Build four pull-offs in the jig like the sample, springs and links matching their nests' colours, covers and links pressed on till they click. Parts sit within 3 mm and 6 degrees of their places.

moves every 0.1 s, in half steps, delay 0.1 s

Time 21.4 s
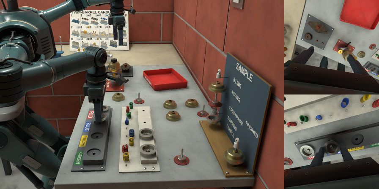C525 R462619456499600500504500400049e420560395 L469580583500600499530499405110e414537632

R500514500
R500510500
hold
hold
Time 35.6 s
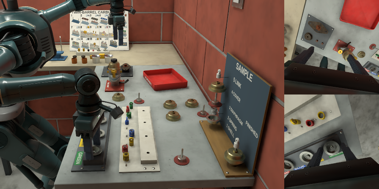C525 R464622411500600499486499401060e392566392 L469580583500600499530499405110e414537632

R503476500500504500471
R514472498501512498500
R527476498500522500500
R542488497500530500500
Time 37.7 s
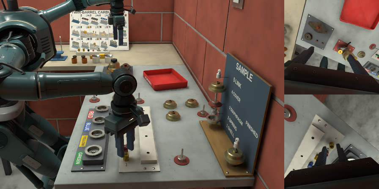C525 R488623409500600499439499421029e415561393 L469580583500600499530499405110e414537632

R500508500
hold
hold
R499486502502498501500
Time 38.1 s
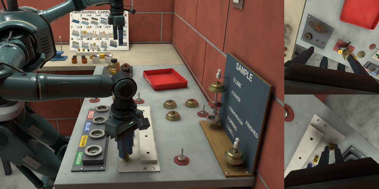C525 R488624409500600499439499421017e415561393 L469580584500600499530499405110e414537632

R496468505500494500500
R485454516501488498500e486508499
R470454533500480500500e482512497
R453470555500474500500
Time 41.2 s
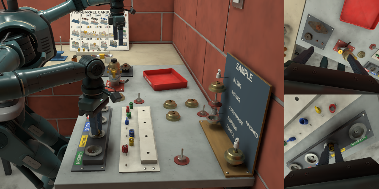C525 R463619434500600500469500405017e401564391 L469580583500600499530499405110e414537632

R500500500500500500511
hold
hold
hold
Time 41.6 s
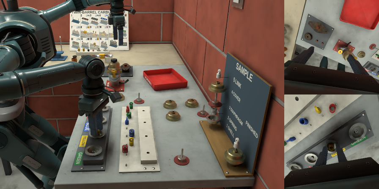C525 R463619434500600500469500405028e401564391 L469580583500600499530499405110e414537632

R500496500
R500482500
R509472502500498500503
R525476507500494500500
R549488515500490500500
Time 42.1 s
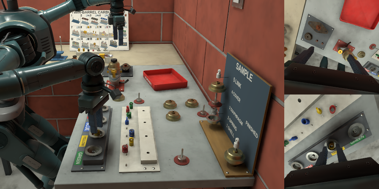C525 R465616434500600500470500404031e404564392 L469580583500600499530499405110e414537632

R577502524500486500500
R594512529500484500500
R594516529500484500500
R579514525500486500500
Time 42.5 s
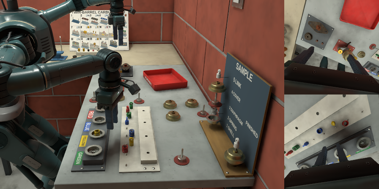C525 R481616439500600500480500402031e422560396 L469580583500600499530499405110e414537632

R554510516501490498500
R531504509
R513502502
hold
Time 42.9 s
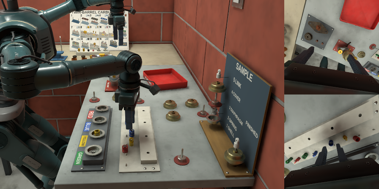C525 R491618441500600500486500401031e429559399 L469580583500600499530499405110e414537632

hold
hold
hold
R500512500
R500524500
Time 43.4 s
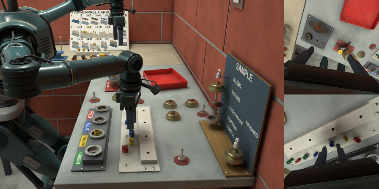C525 R491619441500600500486500401031e429559398 L469580583500600499530499405110e414537632

R500530497
R500524497500498500478
R498516499
R500508500
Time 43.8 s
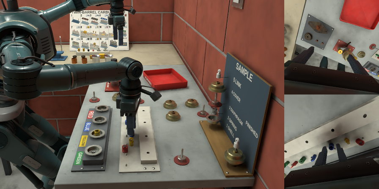C525 R491624441500600500487500401021e429560399 L469580583500600499530499405110e414537632

hold
hold
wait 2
R500486500
R496470502
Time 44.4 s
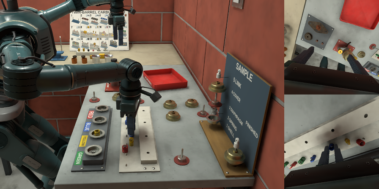C525 R491623441500600500487500401017e429560399 L469580583500600499530499405110e414537632

R484458511
R467458520
R443470535
R425486546
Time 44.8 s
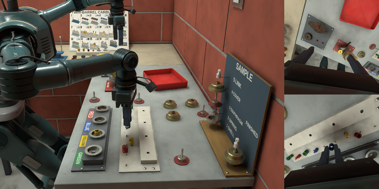C525 R484615445500600500487500401017e426559397 L469580583500600499530499405110e414537632

R421496548
R430498542
R449500531
R468500519
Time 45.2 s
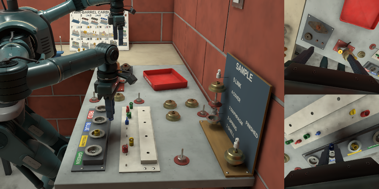C525 R470615454501600500487500401017e423560396 L469580584500600499530499405110e414537632

R486500509
R495500504499500502500
hold
hold
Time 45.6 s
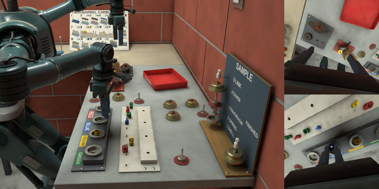C525 R468615455500600500487500401017e423560396 L469580583500600499530499405110e414537632

hold
R489502502
R475502503
R469502504
R475504503
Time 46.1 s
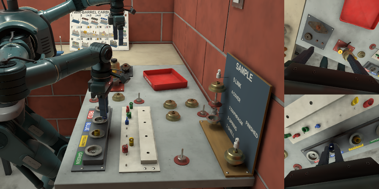C525 R465615456500600500487500401017e421560395 L469580583500600499530499405110e414537632

R483508502
R489508502
R494510501
R500512500
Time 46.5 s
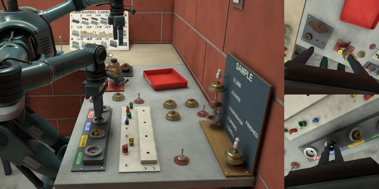C525 R462616456500600500487500401017e419560395 L469580583500600499530499405110e414537632

R502514501
R502512501
R500506500
hold
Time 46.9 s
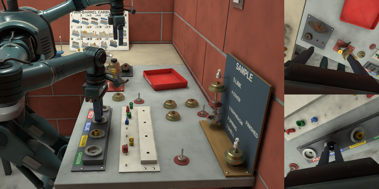C525 R462619457500600500487500401017e420560395 L469580583500600499530499405110e414537632

hold
R500500500500500500511
hold
hold
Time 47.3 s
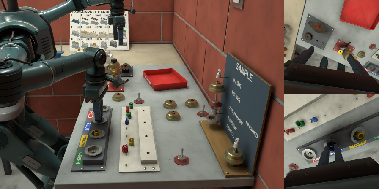C525 R462619456500600500487500401026e420560395 L469580583500600499530499405110e414537632

hold
R500492500500502500500
R500478500
R506472505500508500503
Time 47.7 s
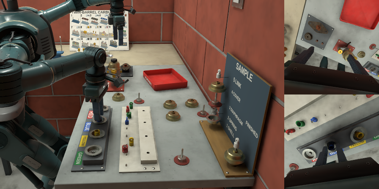C525 R462617456500600500486500401028e419560395 L469580583500600499530499405110e414537632

R520476513500516500500
R537488523500524500500
R552502534500530500500
R560512540502534501500
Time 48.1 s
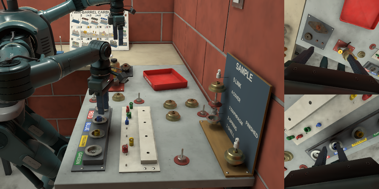C525 R469614461500600500470500405031e428559398 L469580583500600499530499405110e414537632

R566514542502536501500
R565514540500536500500
R563512540501534498500
R550510533501528498500
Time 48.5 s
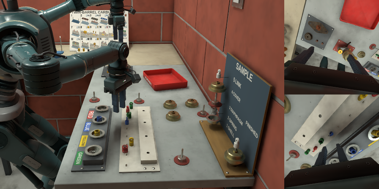C525 R482617469499600500447500415031e442559406 L469580583500600499530499405110e414537632

R535508524500520500500
R520504513500512500500
hold
hold
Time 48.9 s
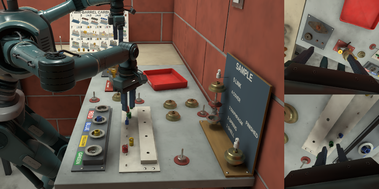C525 R488618472499600500438500421031e447560410 L469580583500600499530499405110e414537632

R500500500
hold
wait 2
R500514500e501498498
R500526500e503500500
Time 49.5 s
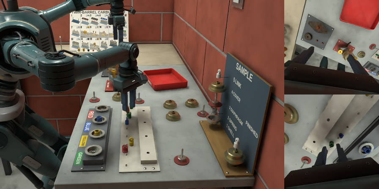C525 R488618472500600500439500421031e447559410 L469580583500600499530499405110e414537632

R499530502e503504500
R500526503500500500478e503504500
R500516500
R500506500
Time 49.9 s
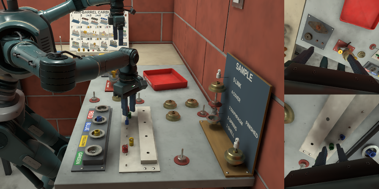C525 R488624473500600500439500421026e447560410 L469580584500600499530499405110e414537632

R500502500
hold
hold
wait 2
R500484500500498500500
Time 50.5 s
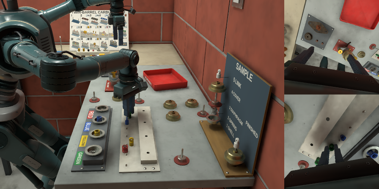C525 R488624473500600500439500421017e447560410 L469580583500600499530499405110e414537632

R498466496501496498500
R494454478501492498500
R488456456500486500500
R482470428500480500500
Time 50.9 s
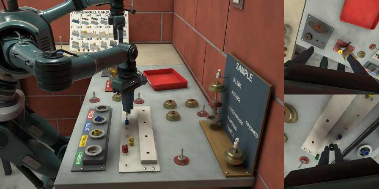C525 R486616468500600501444500417017e443558407 L469580584500600499530499405110e414537632

R476488406498478499500
R473498394498476499500
R471500390497476500500
R471500390499476502500
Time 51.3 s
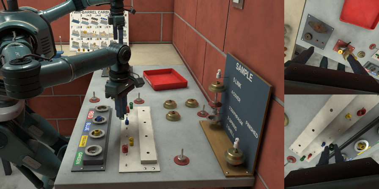C525 R481615448500600500458500409017e425560397 L469580583500600499530499405110e414537632

R472500388500476500500
R473500389498474499500
R474500392498474499500e422510486
R474500402497478500500e435514493
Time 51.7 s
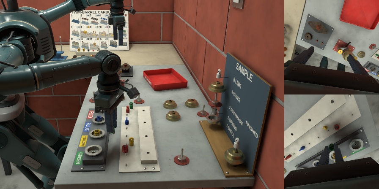C525 R474615425500600500475501403017e407561392 L469580583500600499530499405110e414537632

R477500415499480502500
R484500438500486500500
R490502460498490499500
R496500482
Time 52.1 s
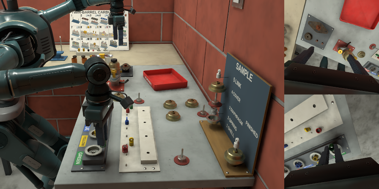C525 R471615411500600501486501401017e398562391 L469580583500600499530499405110e414537632

hold
R500500500
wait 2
R488500503
R475502503
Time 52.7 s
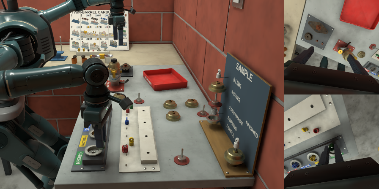C525 R470615411500600500487500401017e397562391 L469580583500600499530499405110e414537632

R470506503
R476508502
R483512502
R490512503
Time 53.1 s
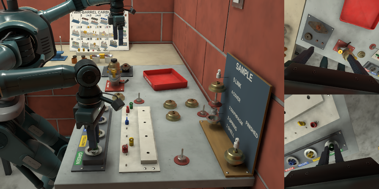C525 R464616411500600500487500401017e392562391 L469580583500600499530499405110e414537632

R497514500
R500514500
R500512500
R500510500
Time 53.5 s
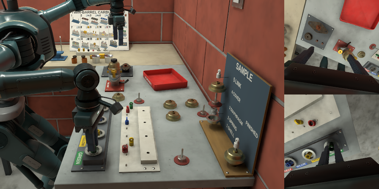C525 R464619411500600500486500401017e391562391 L469580583500600499530499405110e414537632

hold
hold
hold
R500502500500500500511
hold
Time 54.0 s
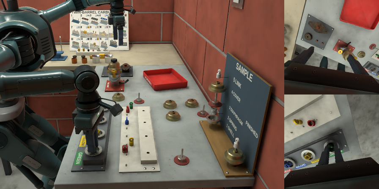C525 R464620411500600500486500401018e391562391 L469580583500600499530499405110e414537632

hold
hold
R500492500
R500478500
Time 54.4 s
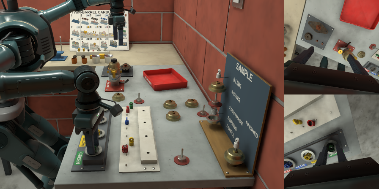C525 R464620411500600500486500401028e391562391 L469580583500600499530499405110e414537632

R508472503500504500503e510506500
R521474509500508500500e526506499
R542488514502510501500e550502500
R567502524502514501500
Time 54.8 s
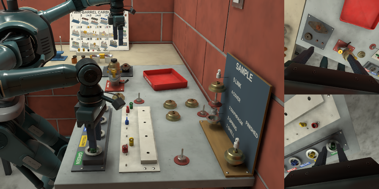C525 R468615413500600500482500402031e396563391 L469580583500600499530499405110e414537632

R579512528500516500500
R578516526500516500500
R561512522500514500500
R541508516
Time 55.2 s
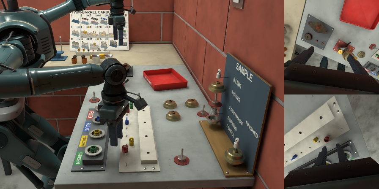C525 R484618418499600500471500404031e413561393 L469580583500600499530499405110e414537632

R523504510500504500500
hold
hold
hold
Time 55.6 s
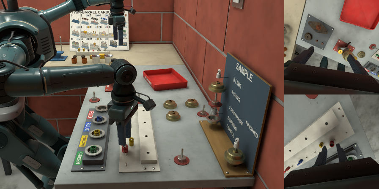C525 R487618419499600500469500405031e416560394 L469580583500600499530499405110e414537632

hold
hold
R498514499
R498526499
R498530499
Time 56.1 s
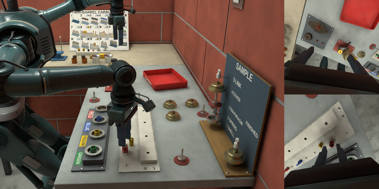C525 R486621419499600500469500405031e416560394 L469580583500600499530499405110e414537632

R500524500500500497478
R500516500
R500508500500500500500
R500502500
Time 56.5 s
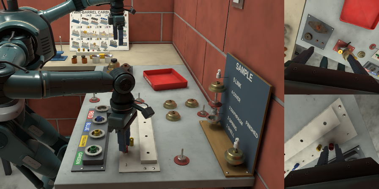C525 R486624419500600500469500405016e416560394 L469580583500600499530499405110e414537632

hold
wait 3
R500486500
R498468503
R494454518500496500500
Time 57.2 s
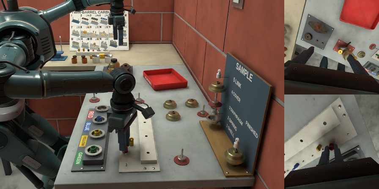C525 R486622419500600500469500405016e415560394 L469580583500600499530499405110e414537632

R487454538500494500500
R480470565500494500500
R472488589500494500500
R465498602500492500500
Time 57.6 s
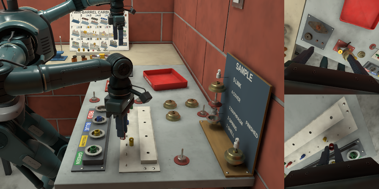C525 R483615429501600500473500404016e417560394 L469580583500600499530499405110e414537632

R464500603502492501500
R466502605502492501500
R466502605502492501500
R466500605502490501500
